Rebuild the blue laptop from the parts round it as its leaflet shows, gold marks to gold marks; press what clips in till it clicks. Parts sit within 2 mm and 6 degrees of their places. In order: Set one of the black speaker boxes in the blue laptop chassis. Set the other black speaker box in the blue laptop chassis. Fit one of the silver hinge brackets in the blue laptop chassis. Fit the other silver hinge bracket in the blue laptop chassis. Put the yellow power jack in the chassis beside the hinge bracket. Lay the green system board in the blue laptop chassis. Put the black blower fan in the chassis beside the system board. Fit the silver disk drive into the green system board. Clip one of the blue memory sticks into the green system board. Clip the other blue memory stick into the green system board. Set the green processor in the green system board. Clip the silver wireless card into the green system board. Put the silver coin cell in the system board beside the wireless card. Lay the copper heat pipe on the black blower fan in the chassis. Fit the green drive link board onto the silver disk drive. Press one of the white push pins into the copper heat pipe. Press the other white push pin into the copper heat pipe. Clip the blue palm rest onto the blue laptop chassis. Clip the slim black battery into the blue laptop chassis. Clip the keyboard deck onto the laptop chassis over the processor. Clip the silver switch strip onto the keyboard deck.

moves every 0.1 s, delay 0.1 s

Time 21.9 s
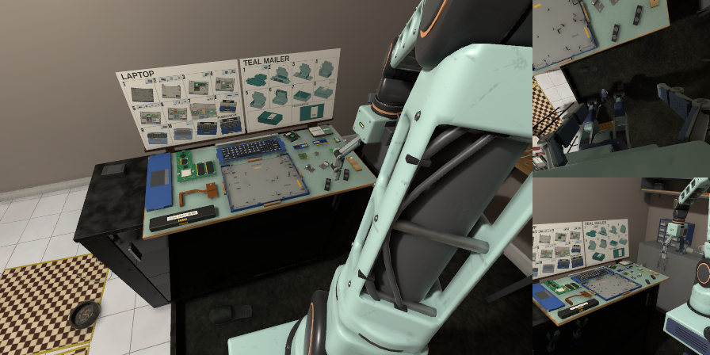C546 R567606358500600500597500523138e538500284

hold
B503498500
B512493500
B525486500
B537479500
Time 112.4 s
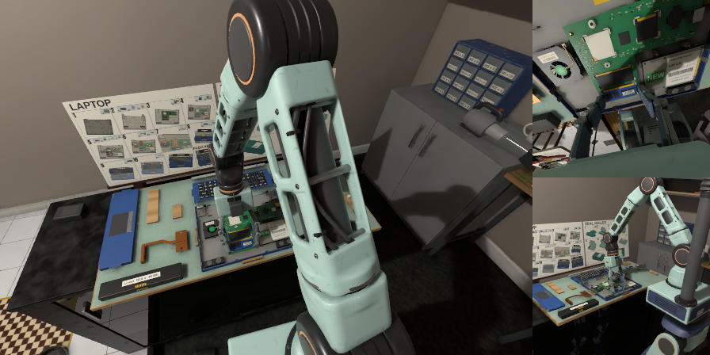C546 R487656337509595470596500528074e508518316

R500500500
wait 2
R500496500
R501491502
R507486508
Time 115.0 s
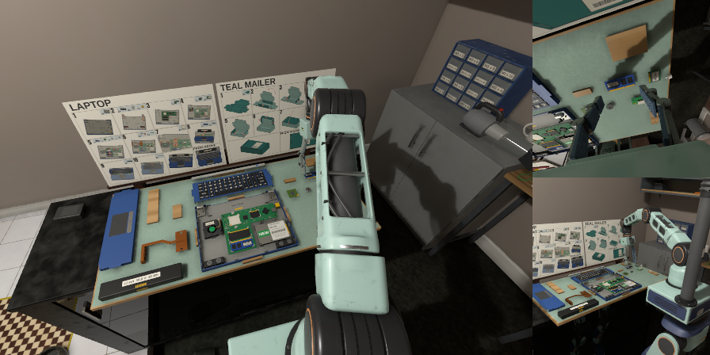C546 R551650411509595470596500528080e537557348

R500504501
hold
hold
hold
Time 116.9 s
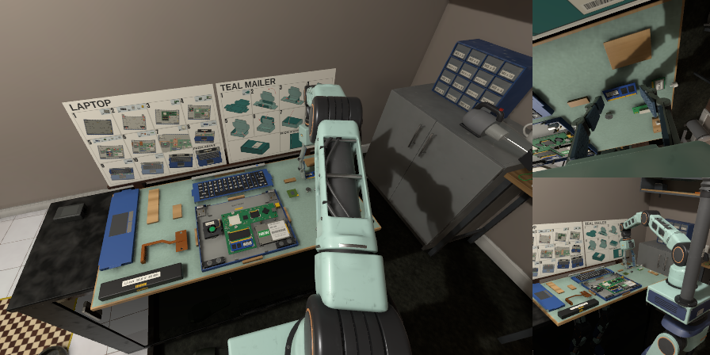C546 R551657412509595470596500528077e538561350

hold
hold
hold
R500498500500500500490
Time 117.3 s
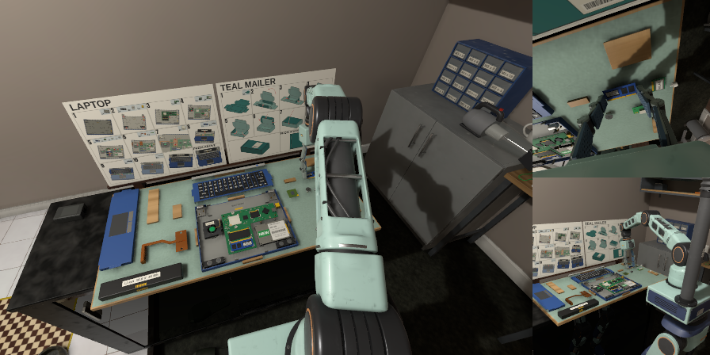C546 R551657412509595470596500528066e538561350

R500493500
R496488496500498500500
R489483489499496500500
R481483482500489500500
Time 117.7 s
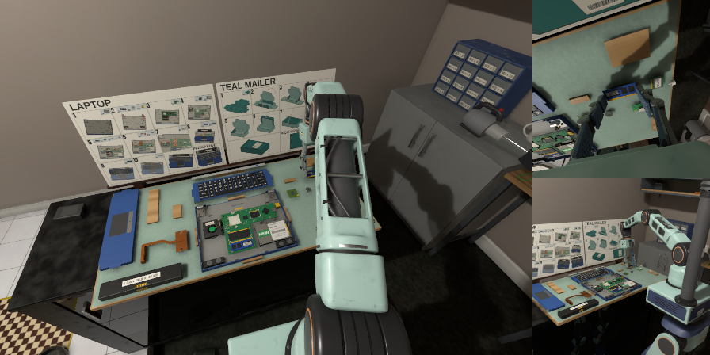C546 R550654411509595471596500529066e537559349

R476487476500479500500
R475493474499471499500
R476497476499467500500e486467481
R478499479499467500500e490471481
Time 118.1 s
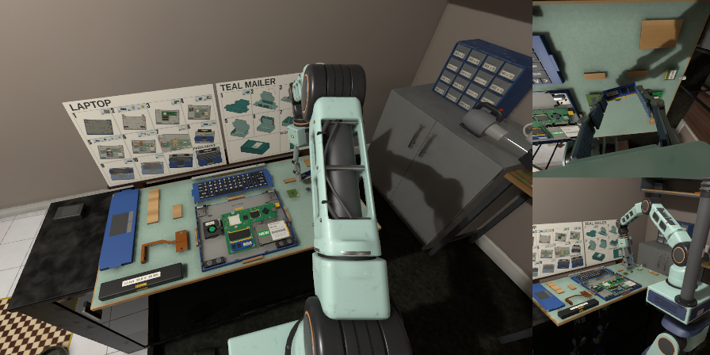C546 R541649402518595474584499555066e530542342

R480499479500467500500
R479500480500466500500
R479500479499466500500
R479500479499467500500
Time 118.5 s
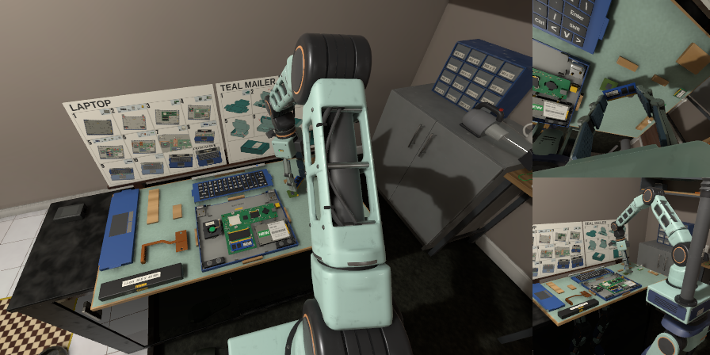C546 R532649392528595487545499589066e526530333

R480500480500467500500
R479499480500467501500
R479499479499467501500
R479500479499467500500
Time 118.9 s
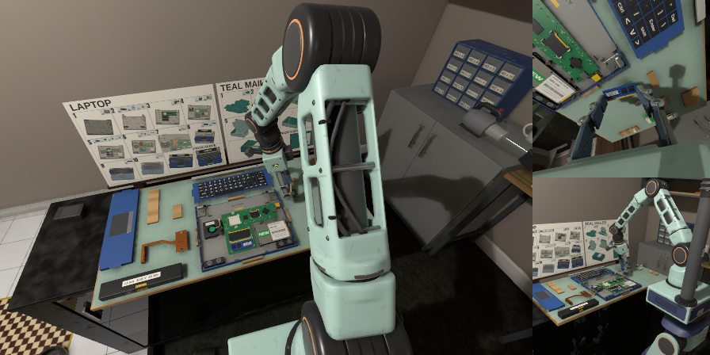C546 R523649384531595502496499600066e523521324

R479500479499466500500
R478500480499466500500
R479500480500467500500
R478500479500467501500
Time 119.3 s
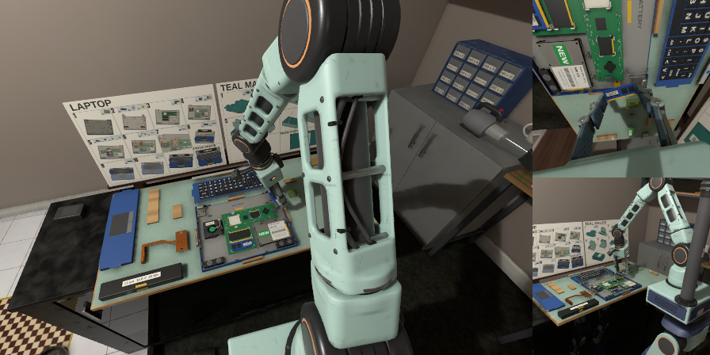C546 R513649375527595516447501585066e522514315

R479500479499467501500
R479500479499466500500
R478500479500466500500
R478500479500467501500
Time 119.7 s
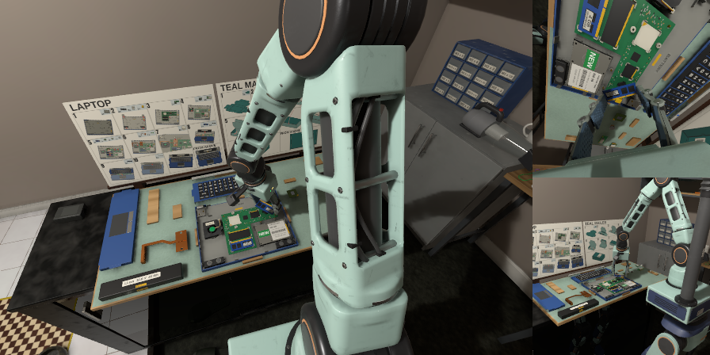C546 R504649365515595527412501548066e522509307

R479500479499467501500
R478500478499467500500
R476501476500469500500
R476503476500476501500
